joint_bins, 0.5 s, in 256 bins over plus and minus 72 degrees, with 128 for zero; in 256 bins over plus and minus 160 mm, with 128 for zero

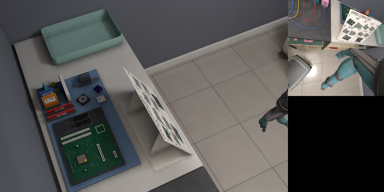R joints 38 19 22 62 -5 94 -18, 438 -145 347, -50 1 -87, 87 -1 -50, 81, tips 13 -10 103, 20 89 104, 6 90 105. Torso joints 516. Base. Camera 686 575 1398, 20 -55 -81, -95 -33 -2

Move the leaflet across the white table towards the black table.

128 128 128 128 128 128 128 255 128 128 128 128 128 128 128 128 128 128 164 78 137
